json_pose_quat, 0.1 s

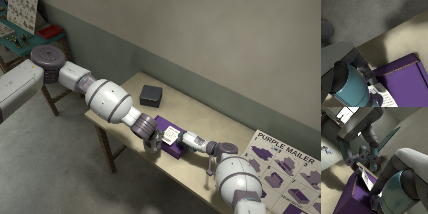R 753 -62 881, 9 59 -81, -12 81 58, 0, tips 19 50 147, 26 61 154, 9 55 81. L 705 22 898, 84 6 -54, 52 21 83, 8, tips 21 -38 153, 23 -78 154, 9 -55 93. Base. Camera 224 -346 1809, 52 41 -75, 64 -76 3
{"right": {"position": [0.753, -0.062, 0.881], "rotation": [0.060, -0.044, 0.949, 0.306], "gripper": 0.000, "thumb": [0.019, 0.050, 0.147], "index": [0.026, 0.061, 0.154], "middle": [0.009, 0.055, 0.081]}, "left": {"position": [0.705, 0.022, 0.898], "rotation": [0.356, 0.540, 0.693, 0.319], "gripper": 0.008, "thumb": [0.021, -0.038, 0.153], "index": [0.023, -0.078, 0.154], "middle": [0.009, -0.055, 0.093]}, "base": [0.000, 0.000, 0.000]}

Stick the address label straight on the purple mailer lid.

{"right": {"position": [0.753, -0.062, 0.878], "rotation": [0.059, -0.044, 0.949, 0.305], "thumb": [0.023, 0.066, 0.140], "index": [0.032, 0.038, 0.142], "middle": [0.009, 0.055, 0.079]}, "left": {"position": [0.710, 0.023, 0.899], "thumb": [0.021, -0.037, 0.153], "index": [0.023, -0.079, 0.154], "middle": [0.009, -0.054, 0.092]}}
